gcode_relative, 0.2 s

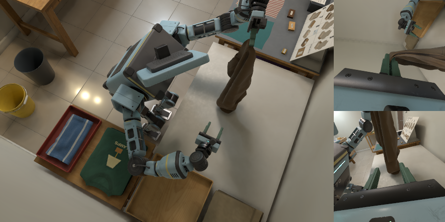R 537 -181 310, -1 97 -26, 100 1 0, 54. L 526 118 615, 26 -93 -27, -1 27 -96, 3. Base. Camera 556 -629 1543, -21 31 -93, 88 47 -4

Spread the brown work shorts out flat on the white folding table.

T1 G91 G1 X-1.6 Y3.6 Z-0.2 A0.2 B0.0 C0.0 S54.2
T2 G91 G1 X-3.8 Y-1.5 Z0.5 A0.1 B0.0 C-3.1 S0.0
